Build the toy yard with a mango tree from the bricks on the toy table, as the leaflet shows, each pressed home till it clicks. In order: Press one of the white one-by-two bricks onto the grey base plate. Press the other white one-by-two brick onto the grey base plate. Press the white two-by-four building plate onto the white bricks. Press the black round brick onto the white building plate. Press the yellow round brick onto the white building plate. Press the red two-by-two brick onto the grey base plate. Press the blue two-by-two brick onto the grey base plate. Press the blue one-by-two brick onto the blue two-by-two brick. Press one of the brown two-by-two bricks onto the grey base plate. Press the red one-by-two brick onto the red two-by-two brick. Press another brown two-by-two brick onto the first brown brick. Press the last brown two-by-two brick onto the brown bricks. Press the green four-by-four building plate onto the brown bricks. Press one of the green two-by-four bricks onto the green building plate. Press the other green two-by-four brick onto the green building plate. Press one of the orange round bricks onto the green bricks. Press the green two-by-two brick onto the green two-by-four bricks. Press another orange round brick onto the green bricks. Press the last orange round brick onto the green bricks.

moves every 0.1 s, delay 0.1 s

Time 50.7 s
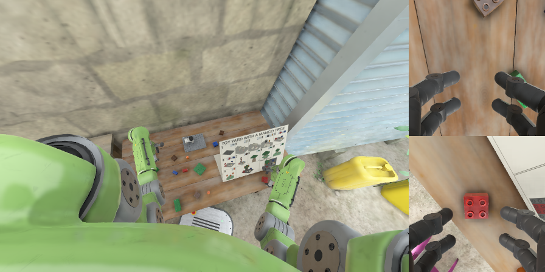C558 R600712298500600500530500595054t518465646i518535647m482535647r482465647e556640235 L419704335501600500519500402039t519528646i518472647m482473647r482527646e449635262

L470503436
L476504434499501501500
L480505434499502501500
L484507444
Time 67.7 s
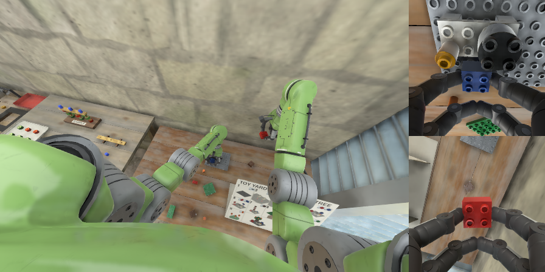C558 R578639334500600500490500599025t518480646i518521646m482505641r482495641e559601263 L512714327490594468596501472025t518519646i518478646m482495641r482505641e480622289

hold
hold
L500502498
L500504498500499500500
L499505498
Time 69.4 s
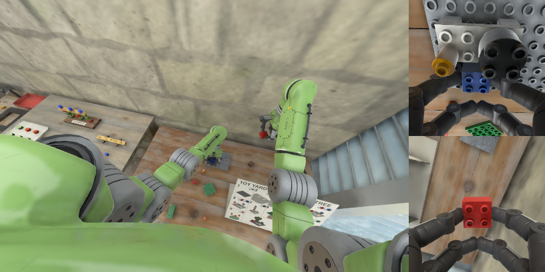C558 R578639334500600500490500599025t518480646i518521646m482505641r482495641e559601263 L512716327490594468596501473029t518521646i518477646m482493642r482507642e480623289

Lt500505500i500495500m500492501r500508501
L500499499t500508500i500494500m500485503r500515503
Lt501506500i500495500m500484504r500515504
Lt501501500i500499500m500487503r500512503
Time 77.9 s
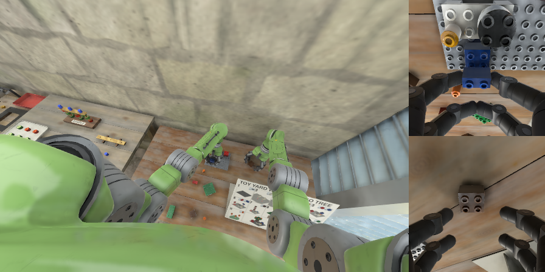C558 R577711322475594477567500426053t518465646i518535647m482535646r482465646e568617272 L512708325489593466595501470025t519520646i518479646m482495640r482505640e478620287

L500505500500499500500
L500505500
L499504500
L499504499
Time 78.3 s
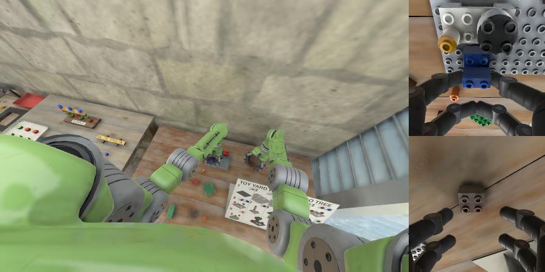C558 R577711322475594477567500426053t518465646i518535647m482535646r482465646e567617272 L512710325489593466596501471025t519520646i518479646m482495640r482505640e479620288

L498504498
L498505497
L498506497
hold
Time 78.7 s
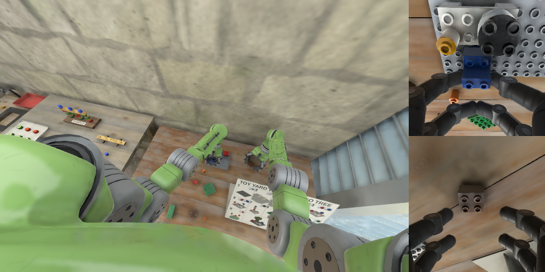C558 R577711322475594477567500425053t518465646i518535647m482535646r482465646e568617272 L512711326489594466596501471025t518520645i518479646m482495640r482505640e479621288

hold
L499501498t500481492i500530486m500514492r500486492
L499499499t500493498i500511497m500505498r500495498
L499499499t500501500i500500501m500499500r500501500
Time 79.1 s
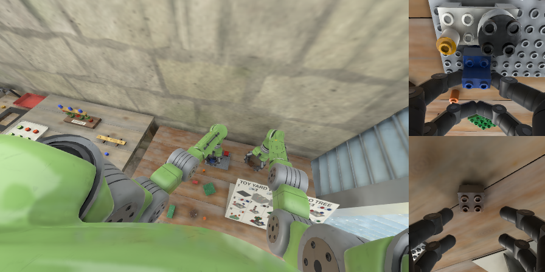C558 R577711322475594477567500425053t518465646i518535647m482535646r482465646e568617272 L512711326489594467596501471025t518520645i518479646m482495640r482505640e479621288

Lt500501500i500499500m500499500r500501500
Lt500501500i500499500m500499500r500501500
Lt500502500i500498500m500498500r500502500
Lt500505500i500495500m500492502r500508502
Lt500507501i500494500m500486504r500514504
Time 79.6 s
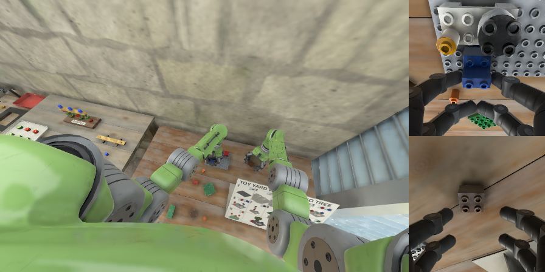C558 R577711322475594477567500425053t518465646i518535647m482535646r482465646e567617272 L512711325489593466596501471030t518523646i518476646m482492641r482508641e479621288

L500499500t500505501i500497500m500485505r500515505
L499496499t500501501m500488504r500512504
Re500507499 L493487493501504499500t500499500m500492502r500508502e492503488
L486480486502510498500m500495501r500505501e485505476
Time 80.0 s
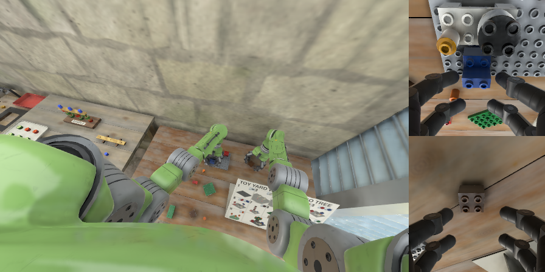C558 R577711322475594477567500425053t518465646i518535647m482535646r482465646e567617272 L512711325489593466596501471041t518529647i518472647m482478646r482522646e479620288

L478484477503524497500e478509463
Re501501501 L472492472505536495500
L472498471504542496500
L474500473503544499500
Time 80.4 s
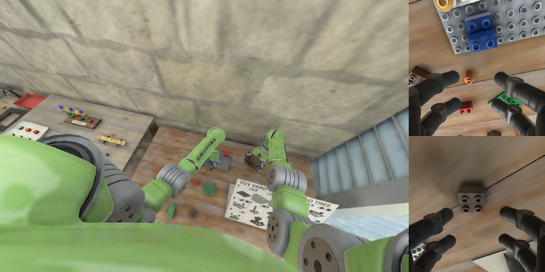C558 R577712322475594477567500425053t518465646i518535647m482535646r482465646e567619271 L503705318484596476581498441039t518527646i518472647m482473646r482527646e469625272

L476501475502544501500
L476503476501544502500
L475503474500544504500
L473505473500541506500
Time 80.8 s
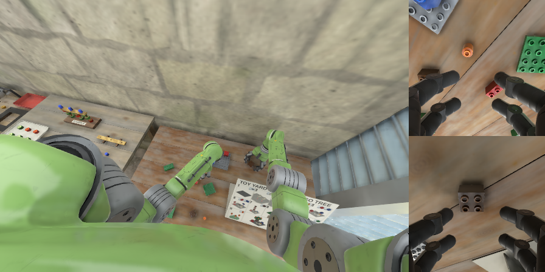C558 R577712322475594477567500425053t518465646i518535647m482535646r482465646e567619272 L492705308474596494528501404039t518527646i518472647m482473647r482527647e458629255

L475507475499533506500
L480510480499523505500
L488512489499512503500
L496512496
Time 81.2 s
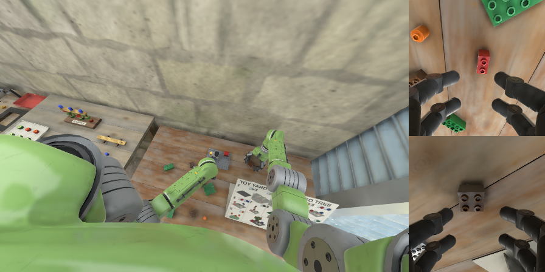C558 R577712322475594477567500425053t518465646i518535647m482535646r482465646e568619272 L483708299468594507481501402039t518527646i518472647m482473647r482527647e446630244

L500507499
hold
hold
hold
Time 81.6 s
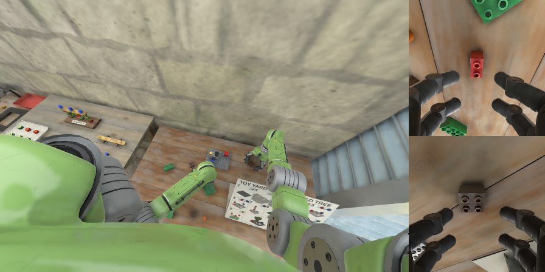C558 R577712322475594477567500425053t518465646i518535647m482535646r482465646e567619272 L481712297466594509475500403039t518527646i518472647m482473647r482527647e446631244

R498508501500501500500t500503500i500497500m500497500r500503500 L499508499t500497500i500503500m500503500r500497500
R496517504500502500500t500508500i500491500m500492500r500509500 L500516500500501500500t500491500i500509500m500509500r500491500
R497515504500502500500t500512500i500488500m500489500r500512500e501508507 L501514500t500488500i500512500m500512500r500488500e503502502
R499508502t500512500i500488500m500489500r500512500 L500507500t500488500i500512500m500512500r500488500
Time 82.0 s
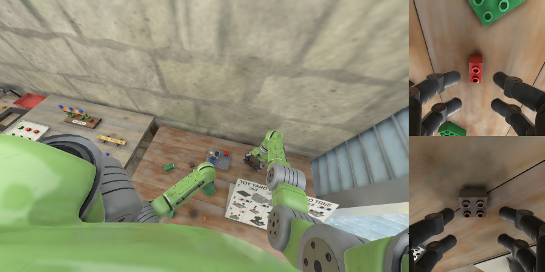C558 R576715323474594477566500425048t518468646i518532647m482532646r482468646e568620275 L481715297466594509474500403033t518524647i518475647m482475647r482524647e447632245

Rt500511500i500488500m500489500r500512500 L499502499t500498499i500504499m500504499r500496499
Rt500502500i500495499m500496500r500504499 Lt500489496i500516494m500516494r500484494
Rt500511495i500481492m500484494r500516493 Lt500497500i500504500m500504500r500496500
Rt500522489i500467483m500472486r500528485 Lt500493498i500510497m500509497r500491497
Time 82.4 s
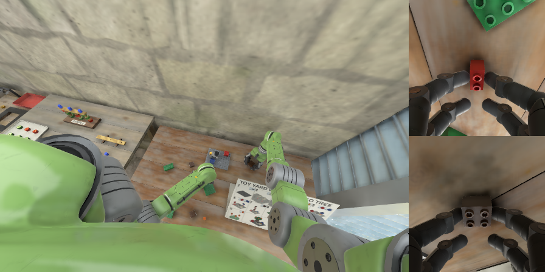C558 R576717324474594477565500424029t518478647i518523648m482520646r482481646e568621274 L481716297466594509474500403013t518515646i518485646m482487645r482513645e447631244

Rt500528486i500463479m500467482r500532482 Lt500484493i500523489m500517491r500483491
Rt500527487i500464481m500479488r500521489 Lt500477487i500534479m500527482r500473482
Rt500529487i500462480m500480489r500520490 Lt500480489i500530483m500522487r500478487
Lt500480490i500529485m500521489r500479489
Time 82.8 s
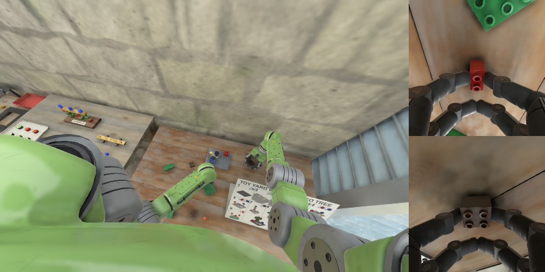C558 R576717324474594478565500424025t518479646i518520646m482506640r482496639e568621274 L481716297467594509474500403009t518512646i518487646m482495643r482505643e447631245

R500491499501500500500 L503493501500501499500t500476487i500535480m500526484r500474484
R500477499502499499500 L508481506500503499500t500475486i500536478m500528482r500472482e502500502
R499466498506496495500e487506473 L516476514499508499500i500537477
R498459498511491489500e478513457 L526481522498515498500
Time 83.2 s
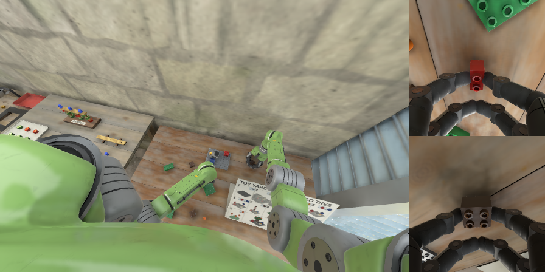C558 R576714324474594479565500424025t518480646i518521646m482506641r482496640e567620271 L482714298467594509473500404009t518512645i518487646m482495643r482505643e447631244

R497456496515489486500 L532486527497521497500
R497459497514490487500 L537487532498528496500
R498467498509492490500 L543488537498536496500
R499479500505495494500 L546489539499541496500e522506520
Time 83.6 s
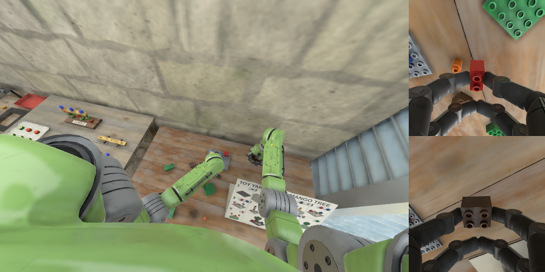C558 R576696324494600496575502434025t518480646i518521646m482506641r482496640e558626253 L497708311475596515444498417009t518512645i518487645m482495643r482505643e455633252

Re498498496 L545490539501544497500e521506519
L544490538503544498500e520503519
R500499499 L545489539504543499500
L546492539506541500500
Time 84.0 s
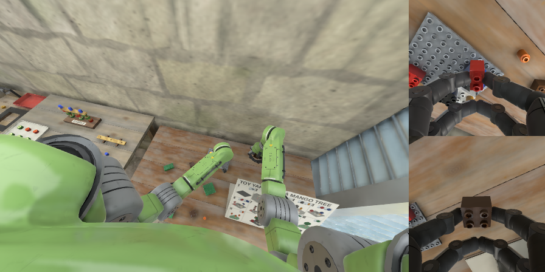C558 R576690324500600501578500438025t518480646i518521646m482506641r482496640e556625249 L514703326490597524409500459009t518512645i518487645m482495643r482505643e465633261

L547496540508537501500
L539504534507528501500
L527514523504518501500
L514518511503509500500
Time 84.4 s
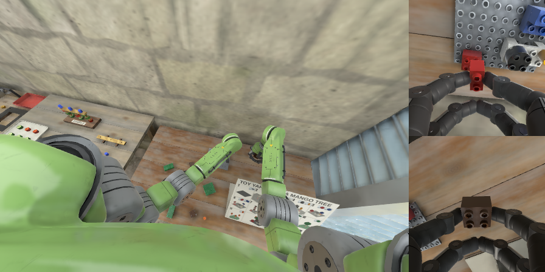C558 R576689324500600500578500437025t518480646i518521646m482506641r482496640e556624249 L537700345506594534402499520009t518512645i518487645m482495643r482505643e477631272

L504516503502503499500
L499510498
L498503498
hold
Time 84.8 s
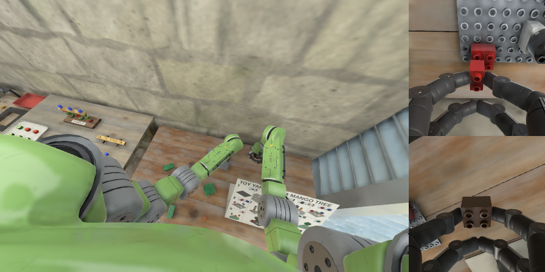C558 R576689324500600500578500437025t518480646i518521646m482506641r482496640e556624249 L541707348509593536404499528009t518512645i518487645m482495643r482505643e480631274

hold
hold
hold
L500503498
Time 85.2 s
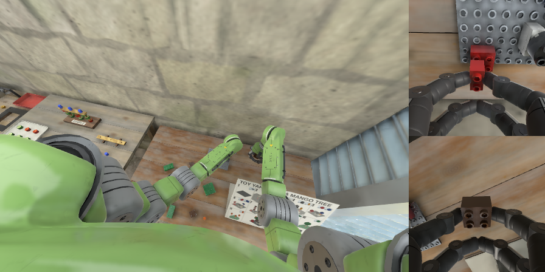C558 R576689324500600500578500437025t518480646i518521646m482506641r482496640e556624249 L541707348509593536404499527009t518512645i518487645m482495643r482505643e480631275

L500505497
L499504497
hold
hold
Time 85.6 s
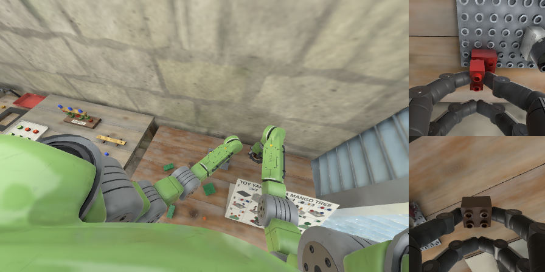C558 R576689324500600500578500437025t518480646i518521646m482506641r482496640e556624249 L541709347509593536404499527009t518512645i518487645m482495643r482505643e480632274

hold
L499501499
L499503499
L499504499
L498505499
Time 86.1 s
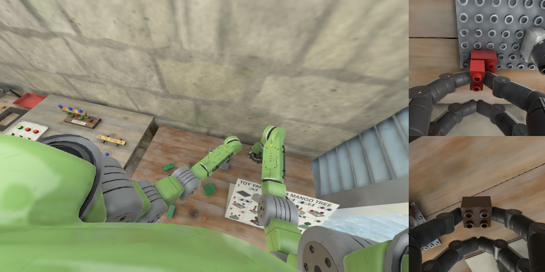C558 R576689324500600500578500437025t518480646i518521646m482506641r482496640e556624249 L541710347509593536404499527009t518512645i518487645m482495643r482505643e480632274

L498506499
L498506499
hold
hold
hold
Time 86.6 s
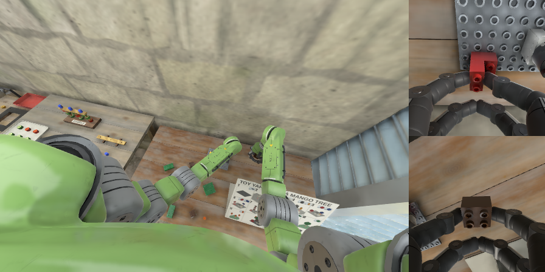C558 R576689324500600500578500437025t518480646i518521646m482506641r482496640e556624249 L541711348509593536404499527009t518512645i518487645m482495643r482505643e480632275

L499502499t500487494i500520491m500515492r500485492
L499500499t500501500i500501500m500501500r500499500
L499500499i500499500m500499500r500501500
L499500499t500501500i500499500m500499500r500501500
Lt500501500i500499500m500499500r500501500
Lt500502500i500498500m500498500r500502500
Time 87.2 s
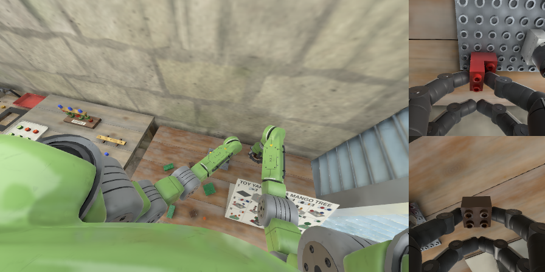C558 R576689324500600500578500437025t518480646i518521646m482506641r482496640e556624249 L541711347509593535404499527013t518514646i518485646m482493644r482507644e480632275

Lt500504500i500497500m500497500r500503500
Lt500503500
Lt500501500m500494501r500506501
L499496499t500502501i500498501m500492502r500508502
L495485498500499500500t500508500i500493500m500486502r500514502
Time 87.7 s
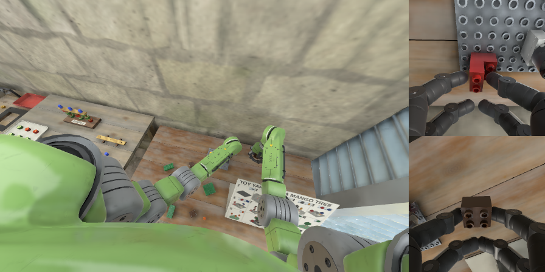C558 R576689324500600500578500437025t518480646i518521646m482506641r482496640e556624249 L541711347509593536404499527020t518518646i518482646m482489644r482511644e480632274

L488474496499496500500t500514501i500487501m500482502r500518502
L469475491498484500500t500515500i500485500m500482501r500518501
R497500499 L450482485498473499500
R487503499498498500500 L440494481498466499500
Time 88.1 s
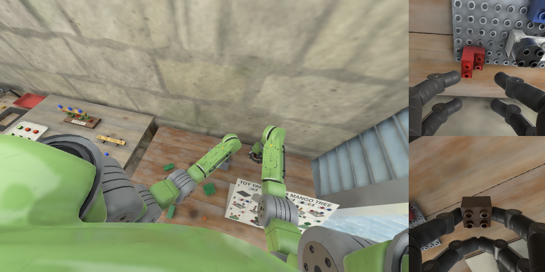C558 R576690324500600500578500437025t518480646i518521646m482506641r482496640e556624249 L534702345505593535401499517043t518530646i518471647m482472646r482528646e475632271

R474507498496495501500 L437503481499466500500
R461513498493491503500 L436507481500475501500
R452517498490488504500 L435508481500485501500
R448518497488486506500 L435509481500493501500
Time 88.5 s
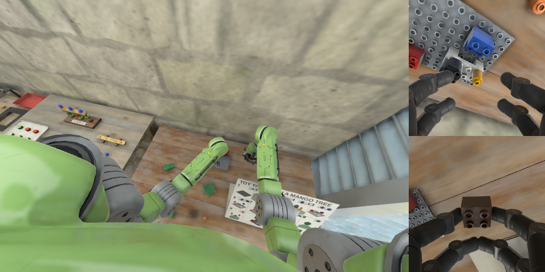C558 R566693323498600494583498444025t518480646i518521646m482506641r482496640e554624251 L508702338492594533404501473053t518535646i518465647m482466646r482534646e462634260

R447519497488485507500 L438510482
R448521497489486507500 L450511485
R452522497491488507500 L465513488
R465522498494492506500 L482513494
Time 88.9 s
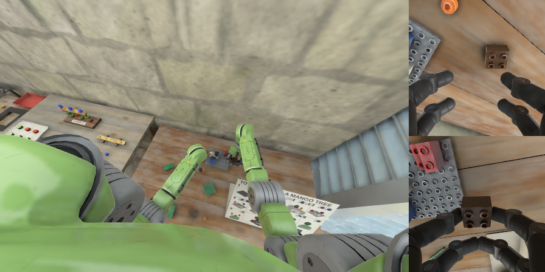C558 R543702322493596475593497463025t518480646i518521646m482506641r482496640e549623263 L482706331489594532405501467054t518535646i518465647m482466646r482534646e451634245

R478522498497495504500 L494512497
R489518499 L500507499
R497512499
hold
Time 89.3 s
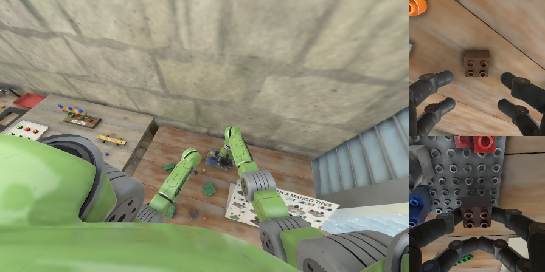C558 R532711321490594467596500472025t518480646i518521646m482506641r482496640e545624270 L477711329489594532405500467054t518535646i518465647m482466646r482534646e450635242

R501501499
hold
hold
hold
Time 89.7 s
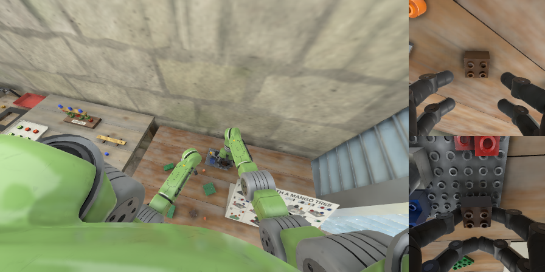C558 R532713321490594468596501471025t518480646i518521646m482506641r482496640e545624270 L477711329489594532405500467054t518535646i518465647m482466646r482534646e450635242

hold
hold
L501499500
hold
hold
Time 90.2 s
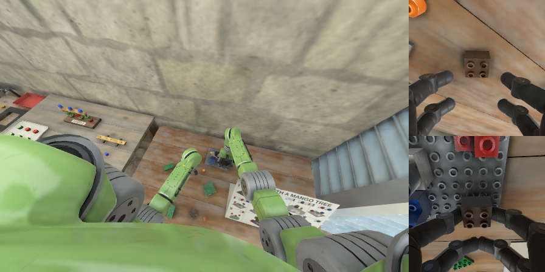C558 R532713321490594468596501471025t518480646i518521646m482506641r482496640e545624270 L478711329489594532405500467054t518535646i518465647m482466646r482534646e450635242

L500500499
hold
R500501499
R500504500500501500500
R500504500
R500502500
